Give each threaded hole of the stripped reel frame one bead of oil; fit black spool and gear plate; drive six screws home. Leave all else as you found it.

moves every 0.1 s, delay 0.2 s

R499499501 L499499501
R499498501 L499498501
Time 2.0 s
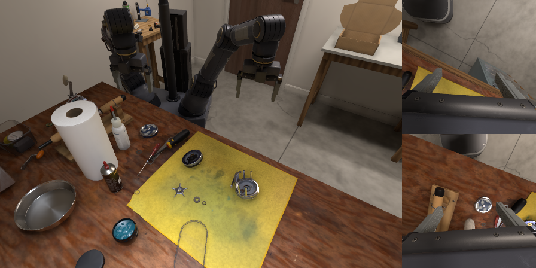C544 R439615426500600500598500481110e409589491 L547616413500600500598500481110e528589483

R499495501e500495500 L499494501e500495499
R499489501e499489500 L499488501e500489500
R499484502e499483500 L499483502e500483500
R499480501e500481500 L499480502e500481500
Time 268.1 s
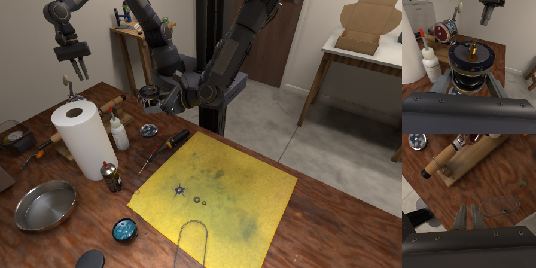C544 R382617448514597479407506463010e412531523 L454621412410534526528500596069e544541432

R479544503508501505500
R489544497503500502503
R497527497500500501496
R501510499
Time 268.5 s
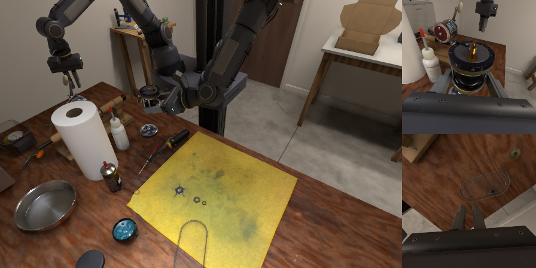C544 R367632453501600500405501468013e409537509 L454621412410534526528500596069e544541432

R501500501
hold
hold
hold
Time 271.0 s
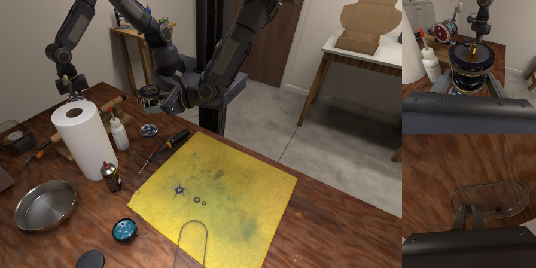C544 R366651452500600500413500450012e403544502 L454621412410534526528500596069e544541432

R500499500500486500500
R500499500500486500500
R500499500500486500500
R500500500500486500500
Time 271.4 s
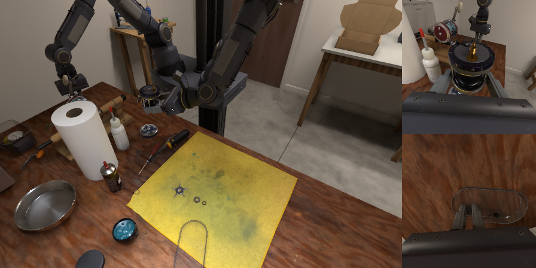C544 R366651452500600500426500433012e402545503 L454621412410534526528500596069e544541432

R500500499500487500500
R500499500500492500500
R500499501
hold
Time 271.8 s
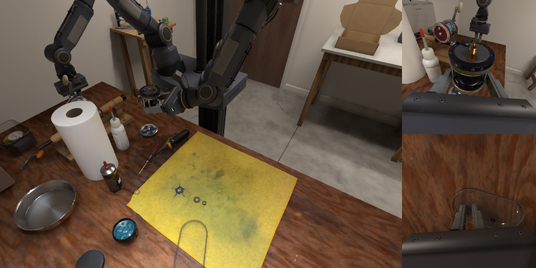C544 R366651451500600500440500420012e401545503 L454621412410534526528500596069e544541432

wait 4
R501499501
hold
hold
R501500501500503500500
R501500501500507500500
R500500502500509500500
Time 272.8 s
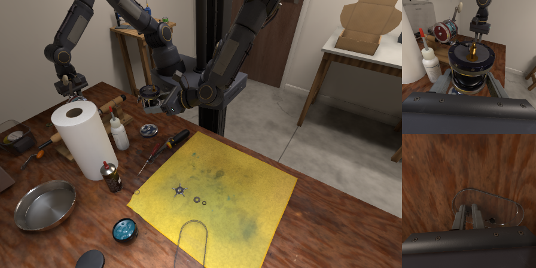C544 R366651451500600500441500419012e401545503 L454621412410534526528500596069e544541432

R500500502500509500500
R500500502500506500500
hold
hold
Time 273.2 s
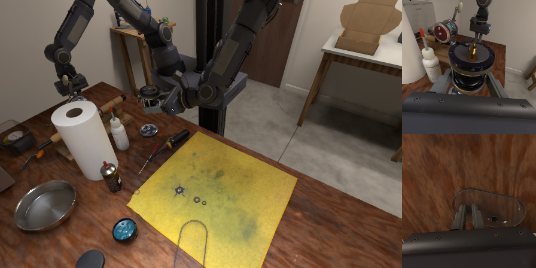C544 R366651451500600501432500427012e401545503 L454621412410534526528500596069e544541432

R499499501500503500500
R498499501500506500500
R498500500500508500500
R499500501500508500500
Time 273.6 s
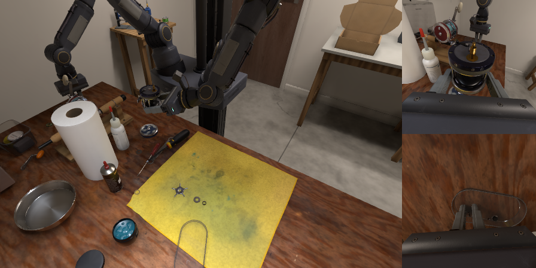C544 R366651452500600501429500429012e402545503 L454621412410534526528500596069e544541432

hold
hold
R500500501500500501497
hold
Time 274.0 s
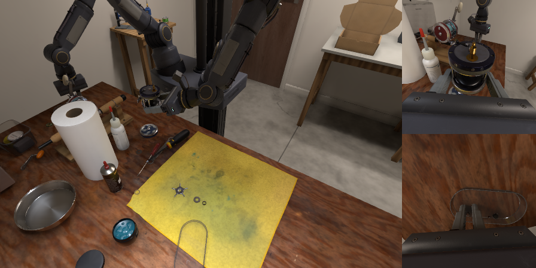C544 R365651451500600501423501437012e402545502 L454621412410534526528500596069e544541432

hold
hold
R500500501499500500497
hold
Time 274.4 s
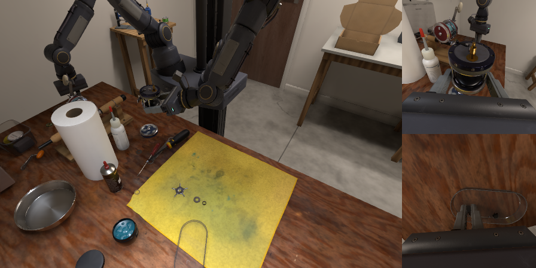C544 R365651451499600501423500437008e402545502 L454621412410534526528500596069e544541432

hold
hold
R501485501
R502470502
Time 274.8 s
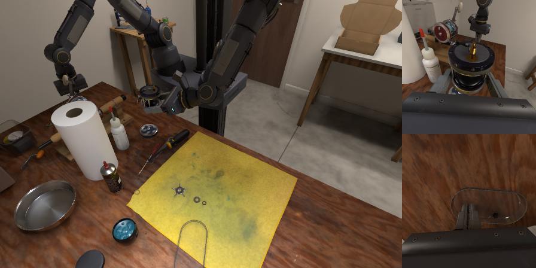C544 R365651451499600500422499437003e402545502 L454621412410534526528500596069e544541432

R505459507
R510454514
R514452517500501499500
R518455515498501498500
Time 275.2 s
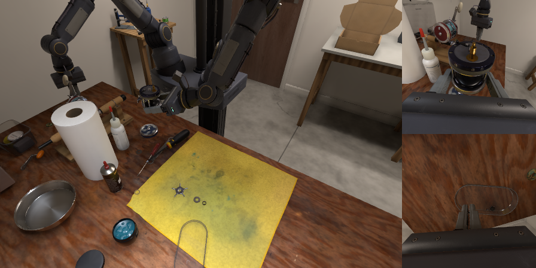C544 R366641452499600500423499437003e405540507 L454621412410534526528500596069e544541432

R526461508494500495500
R533469501490500493500
R536478494488501491500
R537485489486501490500
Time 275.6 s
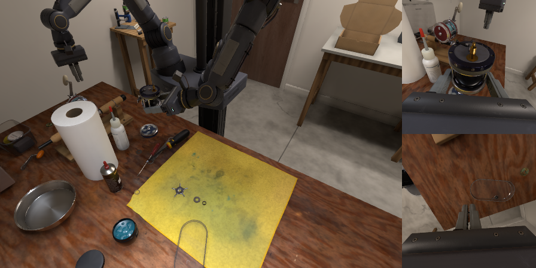C544 R374622458503600495422499437003e412532521 L454621412410534526528500596069e544541432

R539489487485501489500
R539489487485501489500
R538489487485501489500
R539489486484501488500
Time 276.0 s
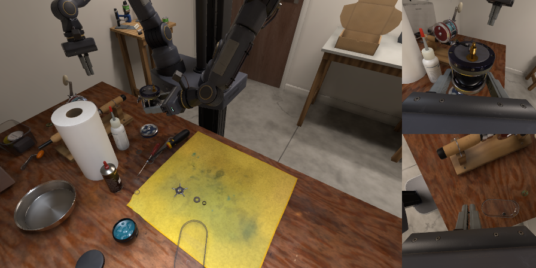C544 R390615454516596475421498439003e415529532 L454621412410534526528500596069e544541432

R539489487484500489500
R537488488485500489500
R538488488485501489500
R538488487485501489500
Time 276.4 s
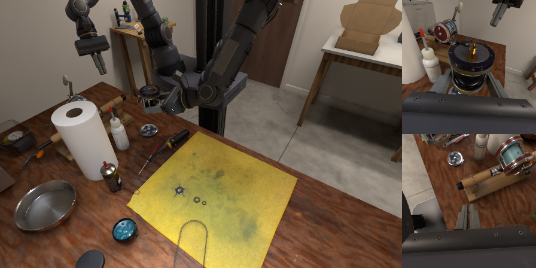C544 R406610447531584455420497440003e416528540 L454621412410534526528500596069e544541432

R538487487485500489500
R538487488485500489500
R538487488484501488500
R537486489484501488500
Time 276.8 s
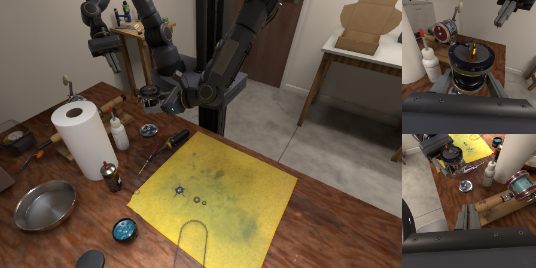C544 R423605442542566438419497441003e417527543 L454621412410534526528500596069e544541432

R536486489485500489500
R537486489485500489500
R538486489485500488500
R537486489485500488500
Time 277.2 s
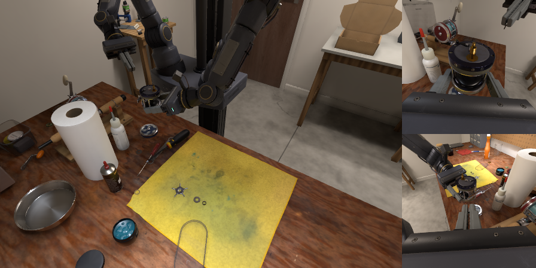C544 R439600436551542425418498443003e416528543 L454621412410534526528500596069e544541432

R534490486486500490500
R530495484489501492500
R525503481493501495500
R519509480
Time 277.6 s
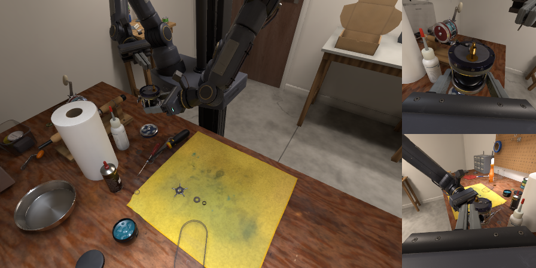C544 R454595431556517419418499443003e413529533 L454621412410534526528500596069e544541432

R510507487
hold
hold
hold
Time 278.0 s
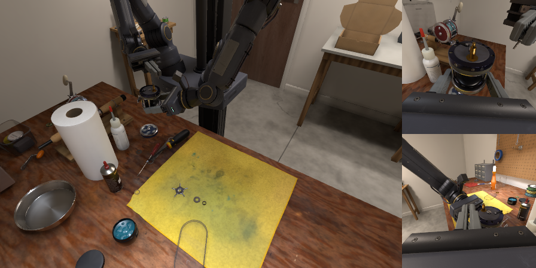C544 R463597423556510418417499444003e411532519 L454621412410534526528500596069e544541432

hold
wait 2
R499499502
hold
hold
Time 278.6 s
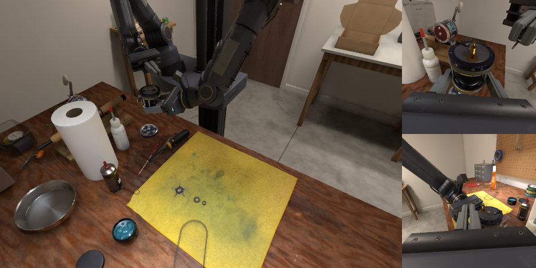C544 R463597423556510418417499444003e411532519 L454621412410534526528500596069e544541432

hold
R492499490501500497500
R484499480503500495500
R480499476504500495500
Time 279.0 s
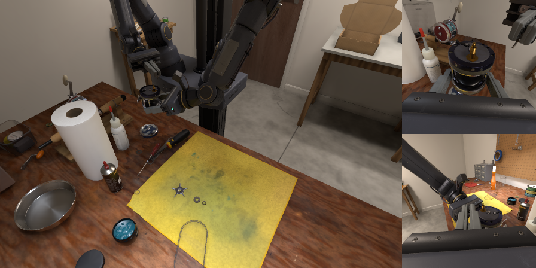C544 R462597422556510418418500443003e411532519 L454621412410534526528500596069e544541432

R479499477504500496500
R479500480503500497500
R480502482
R488505490
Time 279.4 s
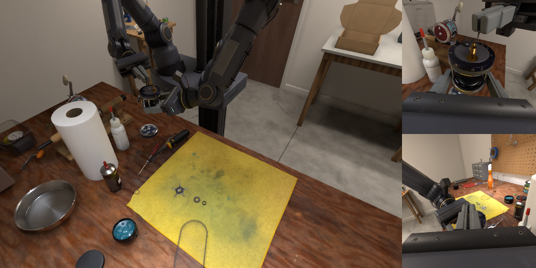C544 R454597412557511419418509444003e408536515 L454621412410534526528500596069e544541432

R496506498
hold
hold
hold
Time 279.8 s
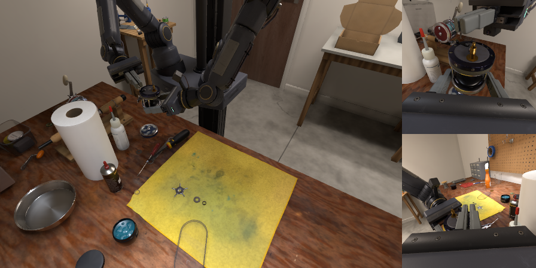C544 R449600408557511419418510444003e405538511 L454621412410534526528500596069e544541432

hold
hold
R501499502
hold
R501499501
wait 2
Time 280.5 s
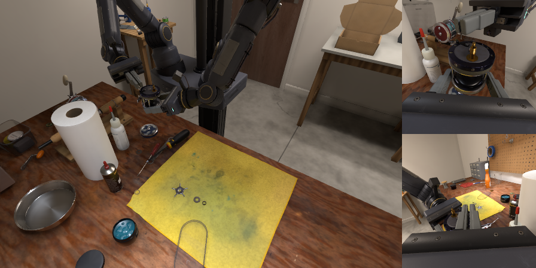C544 R449599408557511419418510444003e405538511 L454621412410534526528500596069e544541432

R500502501500500500496
R500505501
R500506501
R500506501500500500509
hold
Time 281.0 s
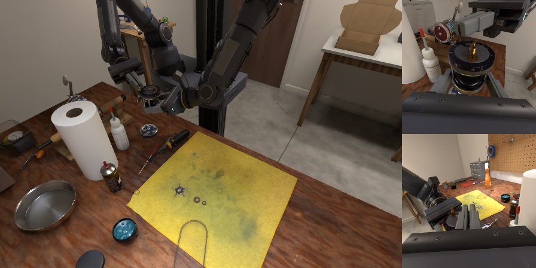C544 R449601408557511419418510444003e405539510 L454621412410534526528500596069e544541432

R500501502
hold
R501499502499500500497
R501499501
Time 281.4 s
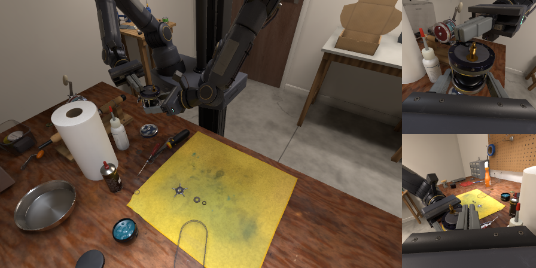C544 R449602408557511419418510444002e404540509 L454621412410534526528500596069e544541432

hold
hold
R500498502500500500510
R499489504
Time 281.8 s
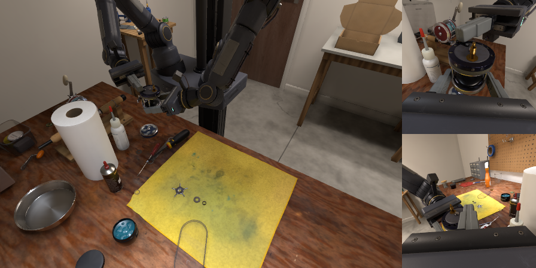C544 R450602408557510418418510444000e404540509 L454621412410534526528500596069e544541432

R497480507500500501513
R494478511499498505500
R491480514498495509500 L501499501
R492487511497493514500 L507499498
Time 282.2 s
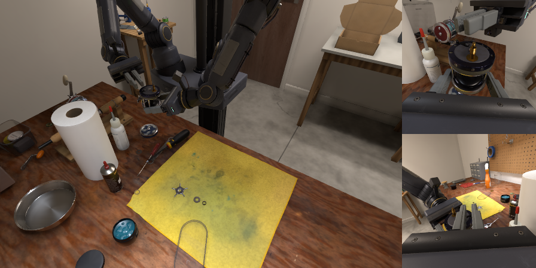C544 R449598409557511418418509444013e405538513 L454621412410534526528500596069e544541432

R496495506496491519500 L513499495
R499499503495490522500 L517498494
R499501502495490522500 L517498494
R499501503496489523500 L516498494
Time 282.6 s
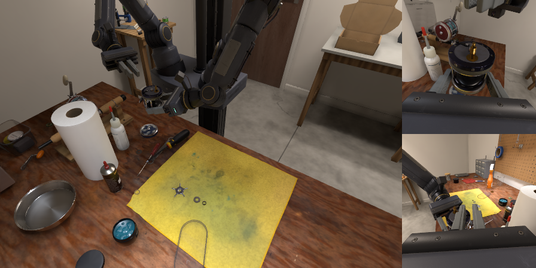C544 R446593413562519424424490436013e408534520 L457621411410534526528500596069e545541432

R498502502496488524500 L516499494
R498502502495488525500 L516499494
R498503502495488526500 L516499494
R498503502495488526500 L516498494
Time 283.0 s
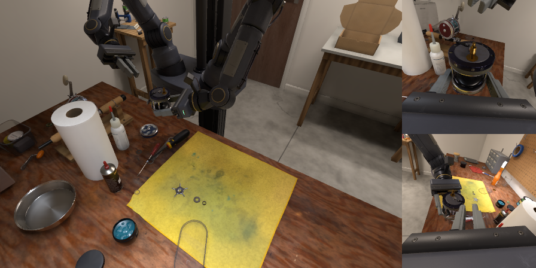C544 R445593413564536432444462426013e411532521 L464621408410534526528500596069e547541433

R497503501495487526500 L515498495
R497503501494487527500 L509499497
R497503500494487527500 L503499500
R496503500494487528500
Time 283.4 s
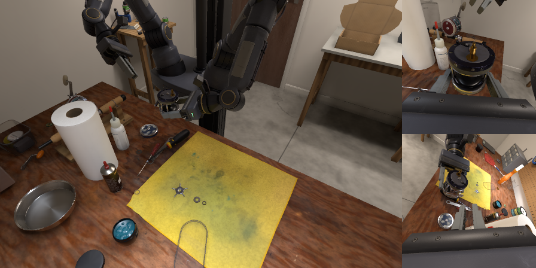C544 R444595413558556440477441423013e415531520 L471621405410534526528500596069e549541434

R496503500495486529500
R496502501496484527500
R496503501499481524500
R496503502501478523500
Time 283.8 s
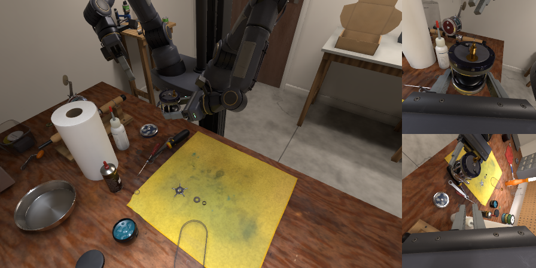C544 R443597413542572445520433428013e420529520 L472621405410534526528500596069e549541434

R497503502502476522500
R497502502503475521500
R498502502504474520500
R497502502504473518500
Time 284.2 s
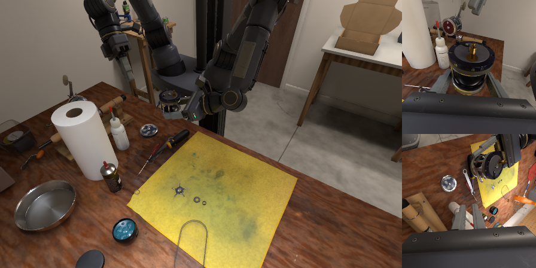C544 R441598413531585457562448442013e423529515 L472621405410534526528500596069e549541434

R497502502505474517500
R497502503506473516500
R497502502507472515500
R496501502508472513500
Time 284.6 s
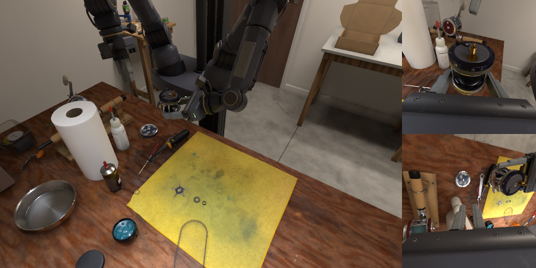C544 R440599413520594472591472470013e426531507 L472621405410534526528500596069e549541434

R497501502509472512500
R497501503510471511500
R497501503509473509500
R497500502506483505500
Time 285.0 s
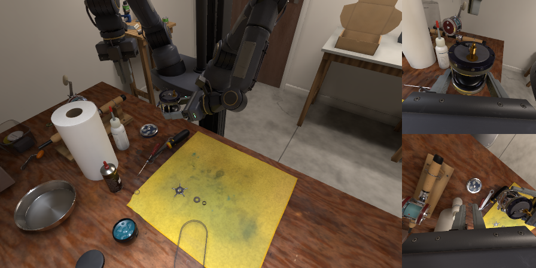C544 R439600413508599490599493510013e428536498 L472621405410534526528500596069e549541434

R499500502
hold
hold
hold
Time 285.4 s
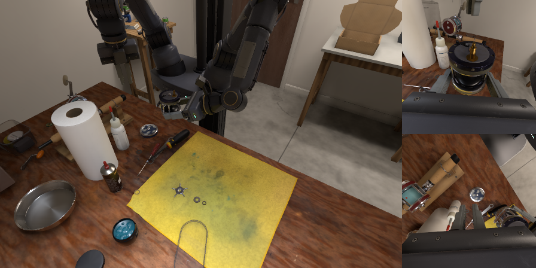C544 R438600414500600500594500535013e430539492 L472621405410534526528500596069e549541434

hold
B501504500
B505515500
B509531500
B513544500
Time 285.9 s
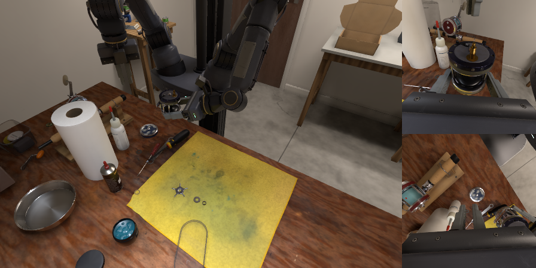C544 R438600414501600500594499535013e430539491 L472621404410535526528500596069e550541434

B515550500
B515548500
B513542500
B508528500
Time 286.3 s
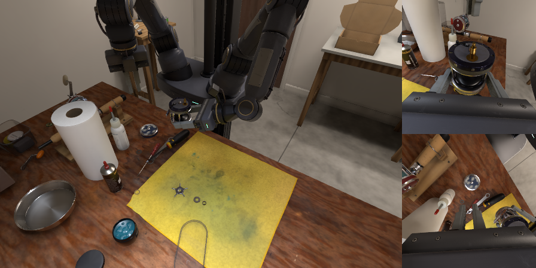C544 R449601400500600500594499535013e441539478 L483621390410534526527500596069e560541420

B503511500
R497498505499500500500
hold
hold
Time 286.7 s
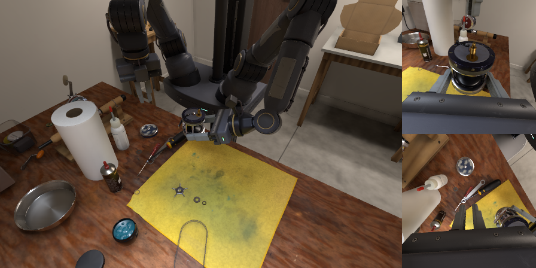C544 R458601389500600501594500535013e449539468 L492621380410534526528500596069e569541410

hold
hold
hold
hold
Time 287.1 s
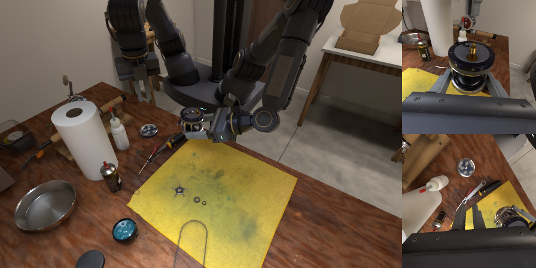C544 R457600390500600500594500535013e449539468 L491621381410534526528500596069e569541410

R498515496
R497530491
R496537489
R496535489 L500499501
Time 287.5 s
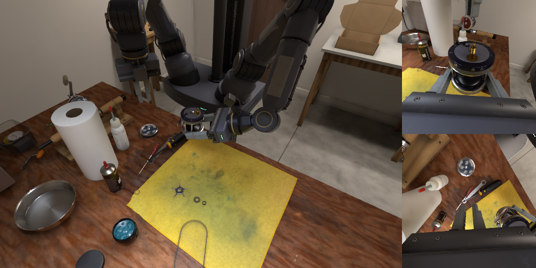C544 R457603389500600500594500535013e449540467 L491621381410534526528500596069e569541410

R496535489
R496533489
R495532491
R494527493
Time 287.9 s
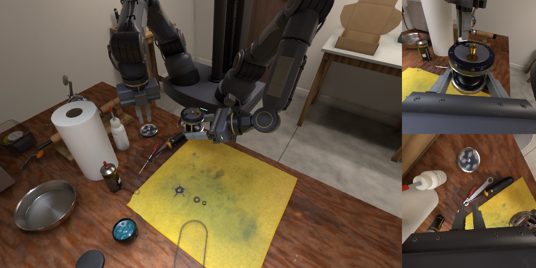C544 R455619383500600500594500535013e448545460 L491621381410534526528500596069e569541410

R493523496
R493519498
R493518499
R492516499
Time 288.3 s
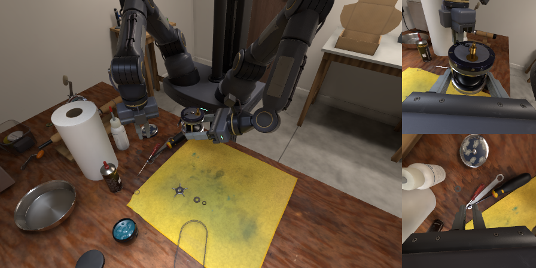C544 R453631380500600500594500535013e447551455 L491621381410534526528500596069e569541410

R495509500
R498503501
hold
hold
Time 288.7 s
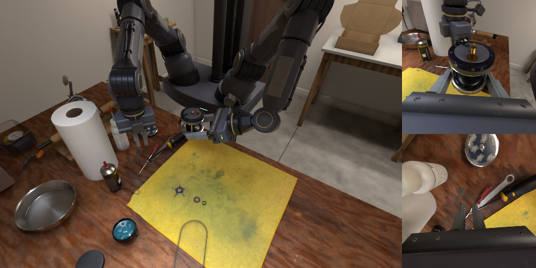C544 R450638379500600500594500535013e446554453 L491621381410534526528500596069e569541410

R496503500500498500500
R491507498500496500500
R489509497500495500500
R489509498500495500500
R491510499500495500500
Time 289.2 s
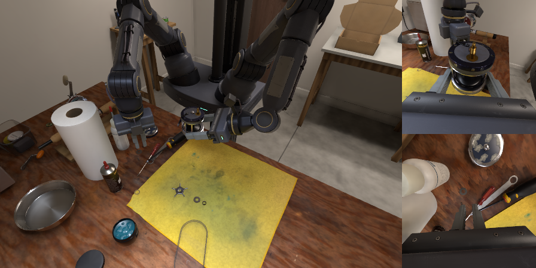C544 R449640378500600500593500538013e445555452 L491621381410534526528500596069e569541410

R494510499500496500500
R496511500
R498511501
R499511502
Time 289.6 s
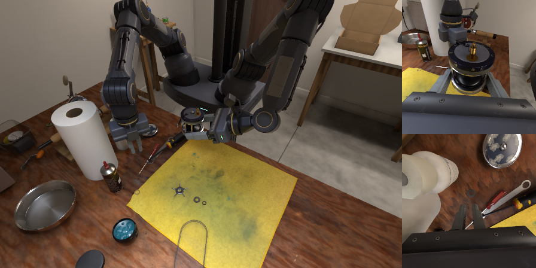C544 R445644377500600501590500544013e443558450 L491621381410534526528500596069e569541410

R500509501
R500505501
hold
hold
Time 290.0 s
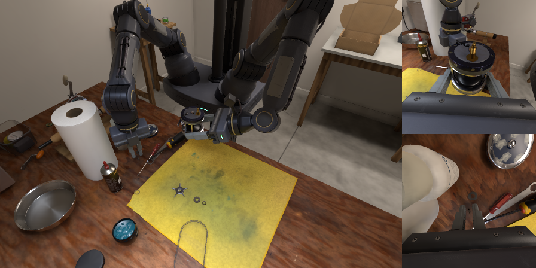C544 R444649376500600501590500544013e442560449 L491621381410534526528500596069e569541410

hold
R500502502
R500505502
R500506501
R499504501
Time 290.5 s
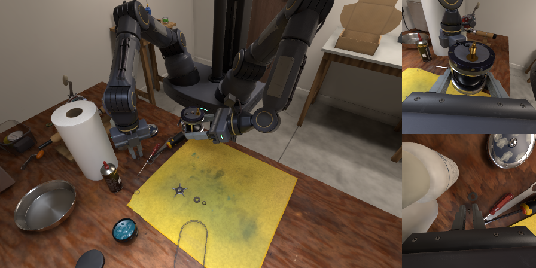C544 R444650376500600501590500544013e442561449 L491621381410534526528500596069e569541410

hold
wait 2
R499500502
R499499502
hold
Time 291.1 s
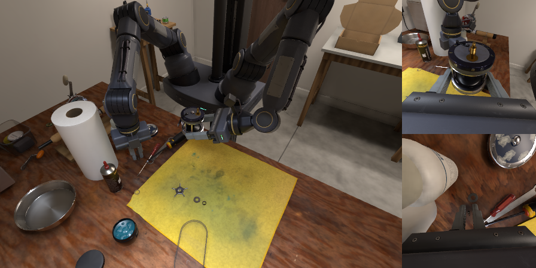C544 R444652376500600500590500544013e442561448 L491621381410534526528500596069e569541410

hold
hold
R500499501
R500499501499500500497
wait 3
R500499501500500500497
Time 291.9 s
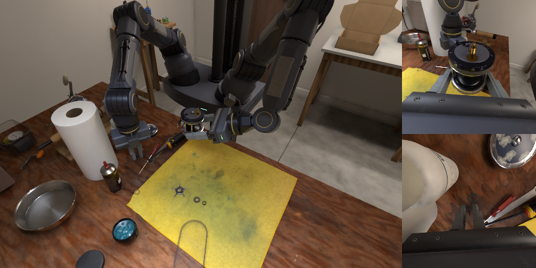C544 R444652376500600500590500544013e442561449 L491621381410534526528500596069e569541410

hold
R500499502500500500497
hold
hold
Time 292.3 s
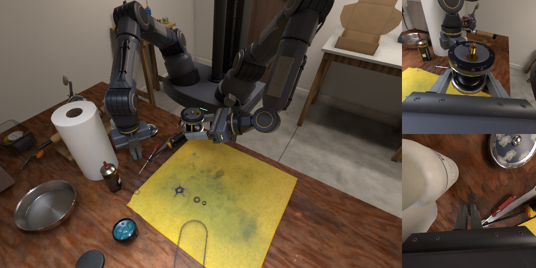C544 R444652376500600500590500544006e442561448 L491621381410534526528500596069e569541410

hold
hold
R501492502500500500507
R503484502
R507476504
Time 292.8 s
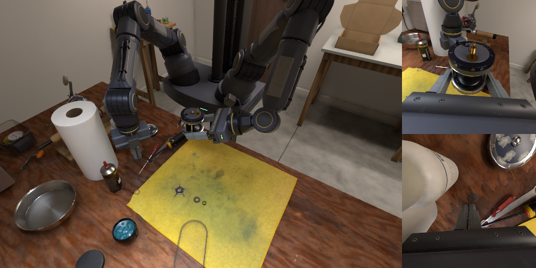C544 R444651377500600500590500544003e442561449 L491621381410534526528500596069e569541410

R512471506
R516468507
R518465508500501500500
R518463511500505500500
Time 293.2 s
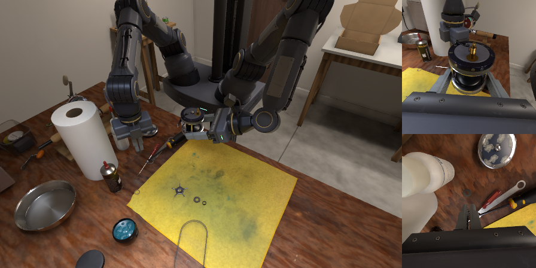C544 R448641378500600500590500544003e444556451 L491621381410534526528500596069e569541410

R518459515500511499500
R516457519500520499500
R514455522501528499500
R515458522501531496500
